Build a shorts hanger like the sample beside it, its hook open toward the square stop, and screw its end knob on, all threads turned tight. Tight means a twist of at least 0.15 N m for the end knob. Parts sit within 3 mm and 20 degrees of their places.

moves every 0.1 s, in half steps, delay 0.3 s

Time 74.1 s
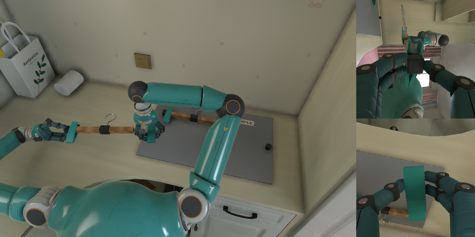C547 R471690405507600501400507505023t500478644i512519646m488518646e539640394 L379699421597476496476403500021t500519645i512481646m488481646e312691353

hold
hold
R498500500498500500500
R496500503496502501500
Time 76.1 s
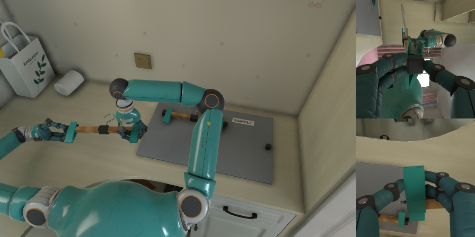C547 R454691406506600495401506510023t500478644i512519646m488518646e524640399 L378699421597476496476403500020t500519645i512481646m488481646e312691353

R506498499t500506498i500495499m500496499
R506496501t500499500i500501500m500501500
R504492501t500498500i500502500m500502500
R500474500t500497500i500503500m500503500
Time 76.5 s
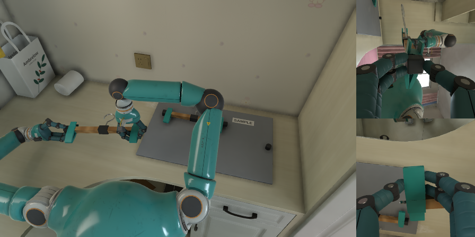C547 R454691406505600495401506510024t500478645i512519646m488518646e524640399 L378699421597476496476403500021t500519645i512481646m488481646e312691353

R502456500t500496500i500504500m500503500
R512460500500506500500t500491500i500509500m500510500
R529474502500516500500t500494500m500509500
R561484508502528500500i500506500e553510491
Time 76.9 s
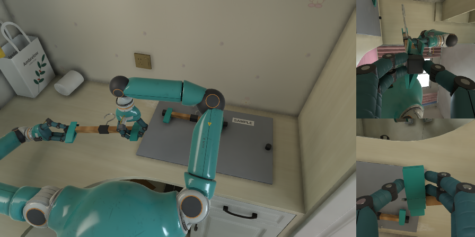C547 R455687407505600495401505510030t500474645i512522647m488522646e525639398 L379699421597476496476403500021t500519645i512481646m488481646e312691353

R592488512504538499500t500500501
R617494515504544499500
R626498515504548497500i500501500
R630500516502548498500e601520446
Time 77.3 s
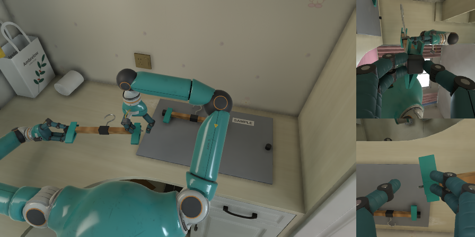C547 R464682408504600495403505525045t500468645i512530647m488530646e530638396 L379699421597476496476403500021t500519645i512481646m488481646e312691353

R630500516502548500500e596522439
R628506514504548499500e587530439
R628518514504548497500e579536439
R624532515504548499500e573542438
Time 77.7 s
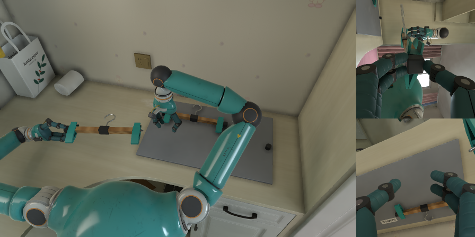C547 R491682411503600496418505557045t500468646i512531647m488531646e553643387 L379699421597476496476403500021t500519645i512481646m488481646e312691353

R620542516502548500500e565544440
R620548516502548500500
R617550515502548500500
R617552515504548499500
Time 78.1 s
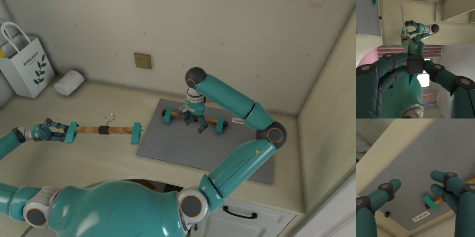C547 R518686414502600498444503583045t500468646i512531647m488531646e571650373 L379699421597476496476403500021t500519645i512481646m488481646e312691353

R617552515504548497500
R617550515502546500500
R620550516502548500500
R620552516502548500500
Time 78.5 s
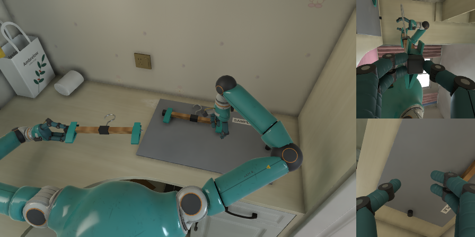C547 R544698417501600498477502597045t500468646i512531647m488531646e582660360 L379699421597476496476403500021t500519645i512481646m488481646e312691353

R617552515502548500500
R617552515502548500500
R618552516502548500500
R613550515504546499500
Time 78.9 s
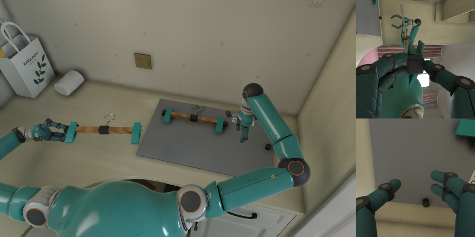C547 R570709420500600499512501599045t500468646i512531647m488531646e586666351 L379699421597476496476403500021t500519645i512481646m488481646e312691353

R603546513504542499500
R578534510502532500500
R553522508502520500500
R524510505500510500500
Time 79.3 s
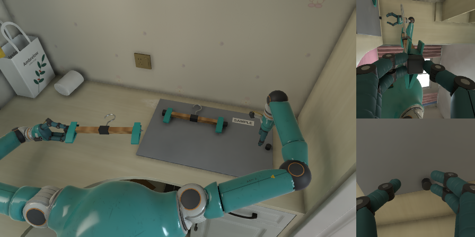C547 R595720422500600500546500589045t500468646i512531647m488531646e587669349 L379699421597476496476403500021t500519645i512481646m488481646e312691353

hold
hold
hold
R500500500t500502500i500499500m500499500
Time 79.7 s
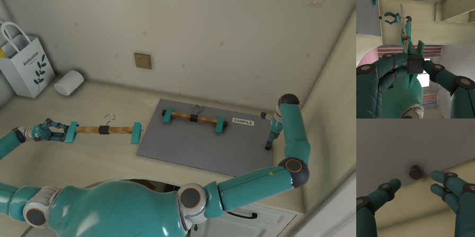C547 R604724424499600500557500582045t500468646i512531647m488531646e587669351 L379699421597476496476403500021t500519645i512481646m488481646e312691353

R500510498t500506500i500495500m500495500
R500522498
R500538498t500506500i500495500m500495500
R500548498t500506500i500495500m500495500
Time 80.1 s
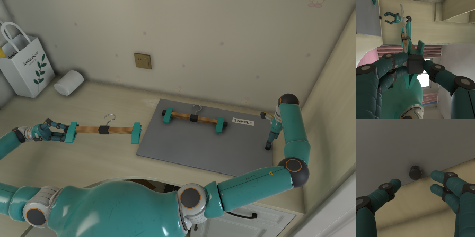C547 R604724424500600500557500582044t500469646i512530647m488531646e587669351 L379699421597476496476403500021t500519645i512481646m488481646e312691353

R500544498500500498500t500506500i500495500m500495500
R500530498t500506500i500495500m500495500
R500514498t500506500i500495500m500495500
Rt500506500i500495500m500495500
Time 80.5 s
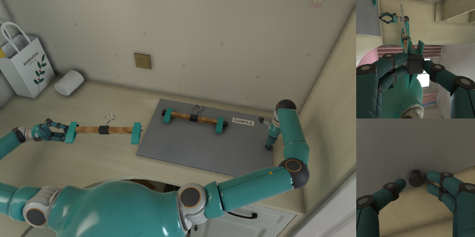C547 R604732423500600500557500582030t500477646i512524647m488524646e587670351 L379699421597476496476403500021t500519645i512481646m488481646e312691353

R500500500t500506500i500495500m500495500
Rt500500499i500495500m500501500
R500498500t500506498i500496499m500496499
R500490500t500516493i500490496m500488496
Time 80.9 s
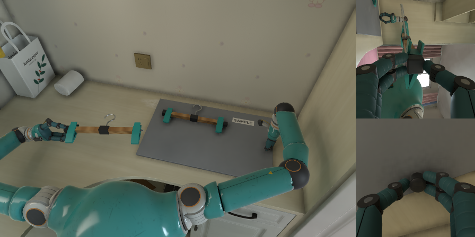C547 R604735423501600500557500582019t500483646i512519647m488520647e587671351 L379699421597476496476403500021t500519645i512481646m488481646e312691353

R498476500500496502500t500520491i500487495m500485495
R488458500501486506500i500487495
R471442500502472510500i500486495m500485495
R447438499503448516500
